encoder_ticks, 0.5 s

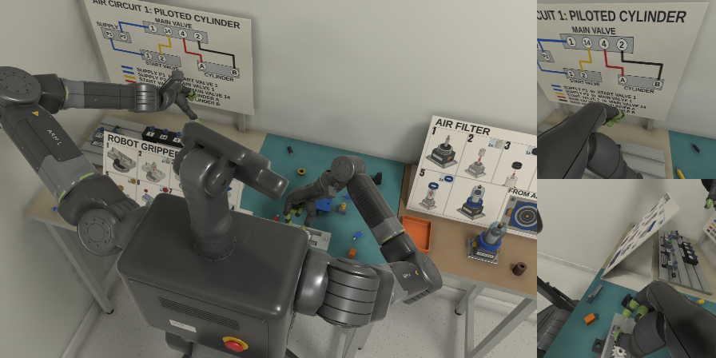R joints 39 29 -45 100 85 -89 -26, 335 -65 114, -40 -1 -92, 7 100 -4, 11, tips 15 28 124, 15 65 126, 7 43 74, -10 40 66, -22 39 60. L joints -41 124 21 111 49 -24 125, 532 303 270, 29 -51 -81, -86 -50 0, 96, tips 15 12 123, 21 -106 124, 4 -106 125, -13 -107 122, -28 -104 102. Torso joints 379. Base. Camera -355 -198 1159, 61 19 -77, 30 -95 0
2489,2383,1530,3182,3021,1036,1753,11,15,28,124,15,65,126,7,43,74,-10,40,66,-22,39,60,1580,3458,2290,3309,2600,1780,3466,96,15,12,123,21,-106,124,4,-106,125,-13,-107,122,-28,-104,102,379,0,0,2048

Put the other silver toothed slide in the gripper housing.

2465,2378,1524,3250,3000,1057,1815,13,15,28,124,15,66,125,7,44,74,-10,41,65,-22,39,60,1580,3458,2290,3309,2600,1780,3466,96,15,12,123,21,-106,124,4,-106,125,-13,-107,122,-28,-104,102,379,0,0,2048
